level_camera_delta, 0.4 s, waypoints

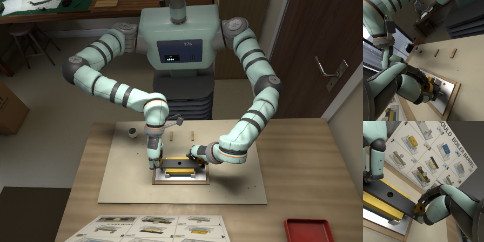R -126 700 340, 1 100 0, -24 0 -97, 23, tips 13 21 105, 21 57 105, 5 57 105. L 18 701 337, -1 100 0, 91 1 -41, 24, tips 12 -21 104, 20 -57 105, 5 -58 105. Base. Camera 1683, -5 81 59, 100 7 0

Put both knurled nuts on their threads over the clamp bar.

R500501501501424501507t501497500i500504500m500504500 L499500500500424498506t500502500i500497500m500497500 B500500500
